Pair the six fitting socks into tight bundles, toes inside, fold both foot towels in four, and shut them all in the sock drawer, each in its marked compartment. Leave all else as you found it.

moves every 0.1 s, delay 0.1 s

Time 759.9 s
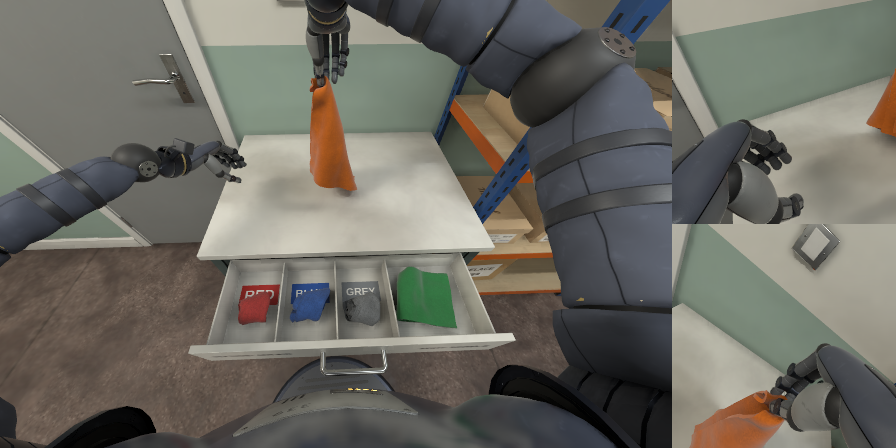C552 R494547384500599514496486599000t517542625i523556626m505553626r488547622l473549609e565526319 L435601374552583519499522403036t515479625i521428626m504427625r488427621l473425609e374563270 E495552

R501497500 L511501504495500488500
R501497500 L512501504495500489500
R501496500 L512501504495500489500
R501496500 L512501503495500489500
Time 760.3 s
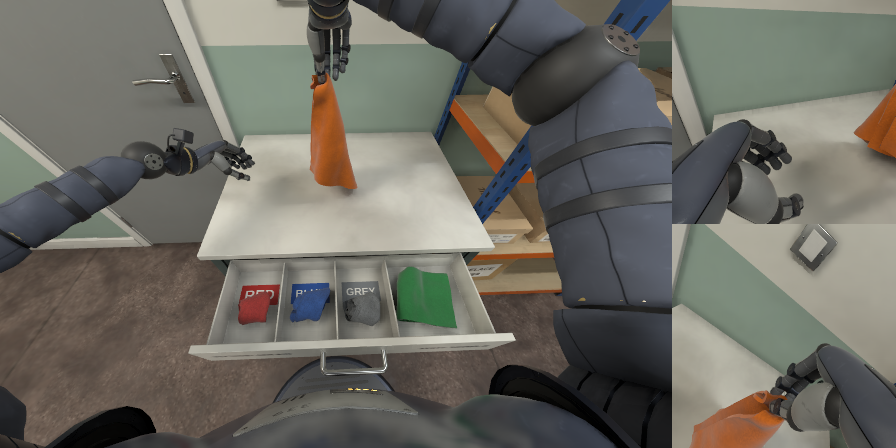C552 R494545384500599514496486599000t517542625i523556626m505553626r488547622l473549609e565526319 L441601376566574512502514401036t515479625i521428626m504427625r488427621l473425609e376566273 E495552

R501497499 L513501503495500489500
R501497499 L513501504495500490500
R501497500 L513501504496501490500
R501497500 L512501504496500491500
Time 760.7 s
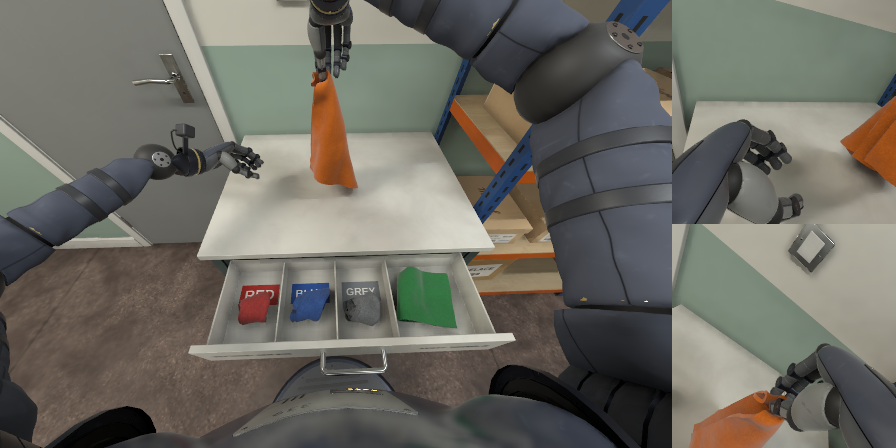C552 R495544384500599514496486599000t517542625i523556626m505553626r488547622l473549609e565525319 L447601377577563507504506400036t515479625i521428626m504427625r488427621l473425609e379571276 E495552

R501497500 L511501503496500491500
R501497500 L510500503497500492500
L507501502498500495500
L502500500
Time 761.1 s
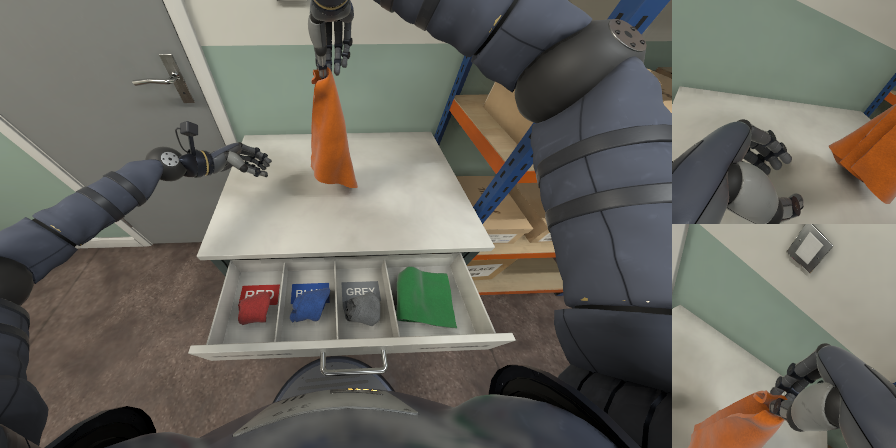C552 R495543384500599514496486599000t517542625i523556626m505553626r488547622l473549609e565525319 L452601379585553503504500400036t515479625i521428626m504427625r488427621l473425609e382574278 E495552

hold
hold
hold
hold
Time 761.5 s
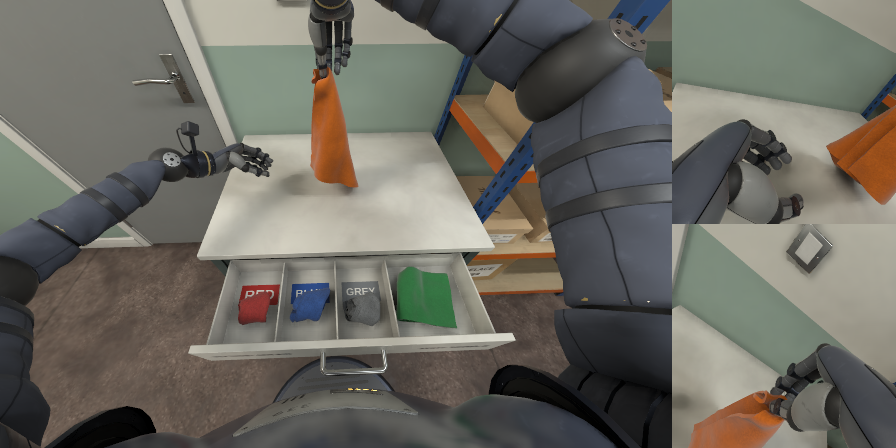C552 R495543384500599514496486599000t517542625i523556626m505553626r488547622l473549609e565525319 L452601378585552503504500400036t515479625i521428626m504427625r488427621l473425609e382574278 E495552

hold
hold
hold
hold
hold
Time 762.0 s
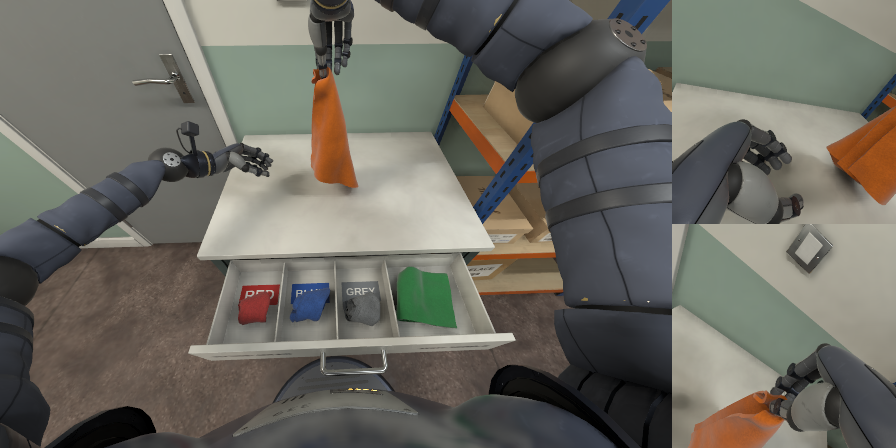C552 R495543384500599514496486599000t517542625i523556626m505553626r488547622l473549609e565525319 L452601378585552503504500400036t515479625i521428626m504427625r488427621l473425609e382574278 E495552

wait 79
L502492503500501499500t500496500i500503500m500502500r500502500l500503500
L504484505500502497500t500494500i500506500m500510500r500510500l500505500
L506481506500502495500t500494500i500506500l500505500
L507480506500502495500t500495500i500506500m500505500r500505500l500505500e505496508
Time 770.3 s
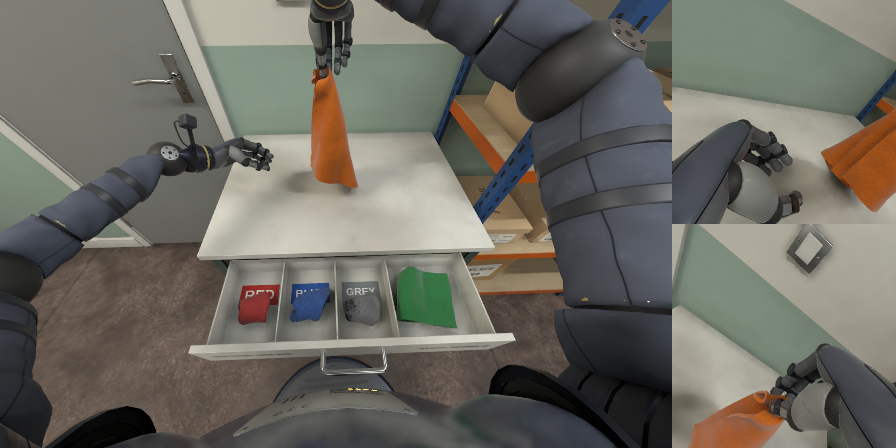C552 R495543384500599514496486599000t517542625i523556626m505553626r488547622l473549609e565525319 L453595380587549501502500400024t515473625i521433626m504435625r488435621l473430609e383574280 E495552

L508479506500502495500t500495500i500505500m500502500r500502500l500505500e506495510
L509479507500502494500t501492498i500505499m500503499e507497509
L511479507500502494500t500498500i500501500m500501500
L512478507500503494500
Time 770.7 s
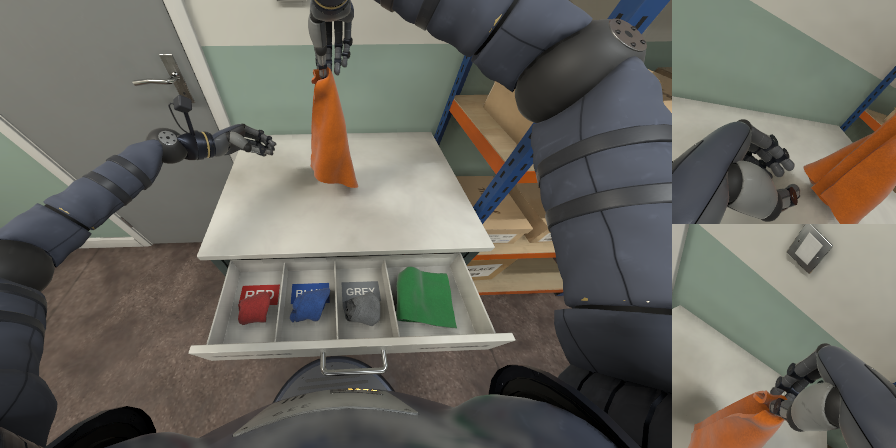C552 R495543384500599514496486599000t517542625i523556626m505553626r488547622l473549609e565525319 L458586383591541498498500400013t516467624i521438625m504438625r488437621l473435609e386573284 E495552

L513479506500503494500
L514480506500502494500
L514480506500502495500
L516481505500502496500
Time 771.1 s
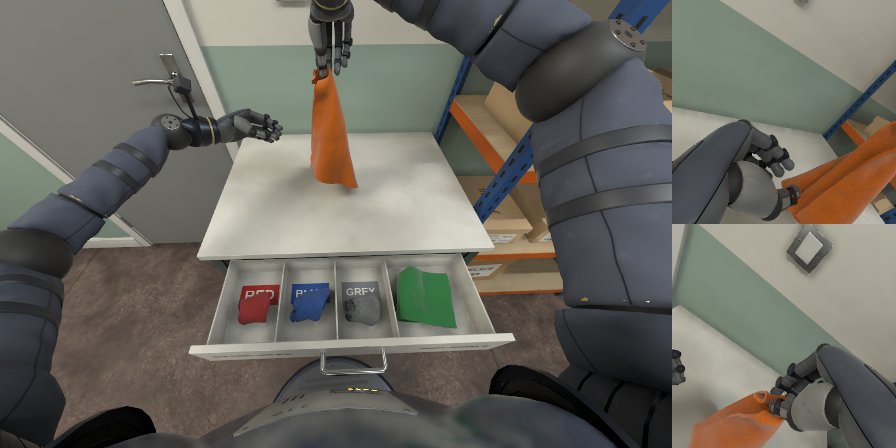C552 R495543384500599514496486599000t517542625i523556626m505553626r488547622l473549609e565525319 L464577386594533494494500400016t515469625i521437626m504438625r488437621l473435609e391572289 E495552

L518482505500502496500
L519484505500501496500
L519485504500501497500
L518487503499501497500
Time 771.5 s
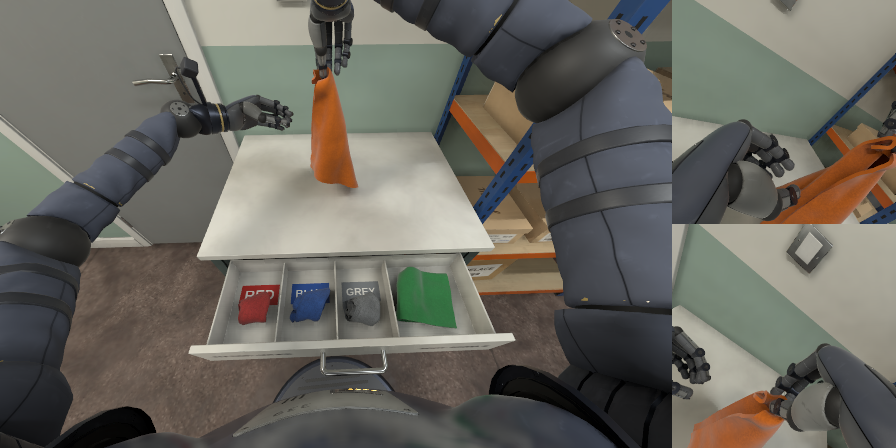C552 R495543384500599514496486599000t517542625i523556626m505553626r488547622l473549609e565525319 L472569388596528492492500400016t515469625i521437626m504438625r488437621l473435609e395571294 E495552

L517489503499502497500
L516490502500501498500
L510494501
L503498500500500499500
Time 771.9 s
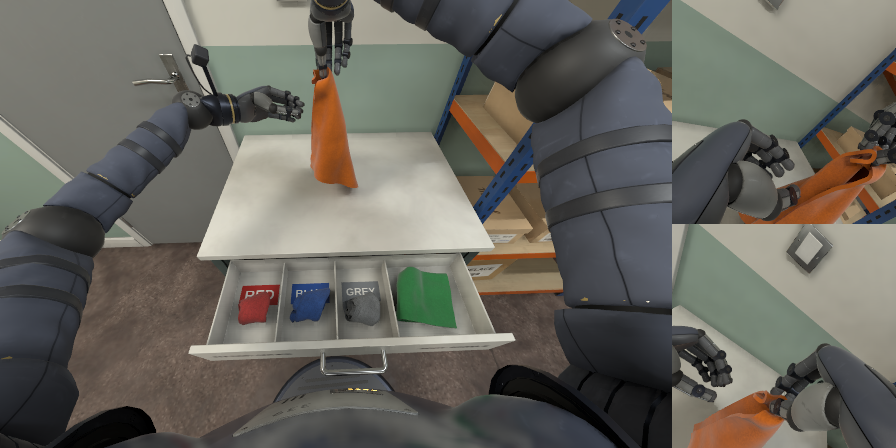C552 R495543384500599514496486599000t517542625i523556626m505553626r488547622l473549609e565525319 L478565389596525491490500400016t515469625i521437626m504438625r488437621l473435609e399570297 E495552

hold
hold
hold
hold
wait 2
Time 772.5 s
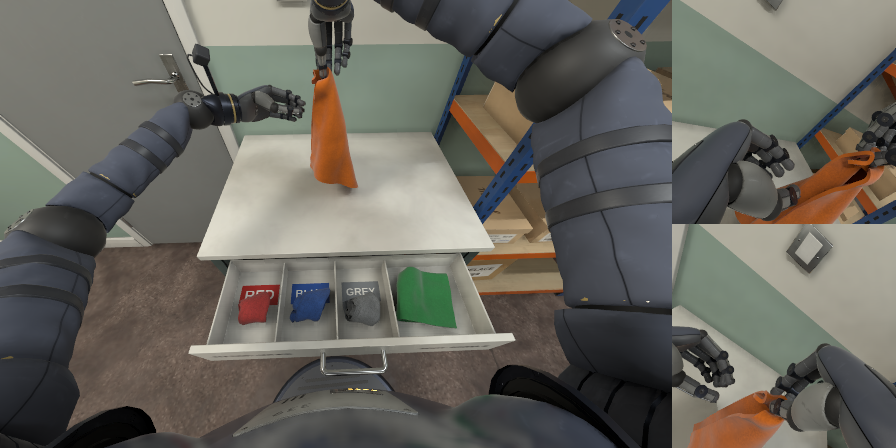C552 R495543384500599514496486599000t517542625i523556626m505553626r488547622l473549609e565525319 L478565389596524490490500400016t515469625i521437626m504438625r488437621l473435609e399570297 E495552

hold
L501507500500502501500t500498500i500502500r500502500l500502500
L502513500500504501500t500494498i500504499m500501499e505503503
L503517501501504501500t500499500i500502500m500502500
L502519501501504502500
